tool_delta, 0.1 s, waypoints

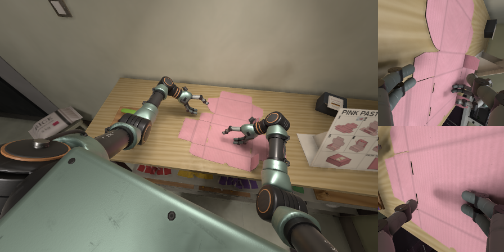R 222 656 381, -58 80 18, 77 60 -22, 69, tips 0 -46 145, 12 40 146, -12 40 146. L 67 621 560, 80 59 -9, 58 -81 -6, 81, tips 0 49 146, 12 -49 146, -12 -48 146. Base. Camera 697, 0 82 57, 100 0 0

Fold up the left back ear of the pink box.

R498504508503500501520t500501500i500519501m500520500 L502500501501500500500t500500500i500500500 B500501499
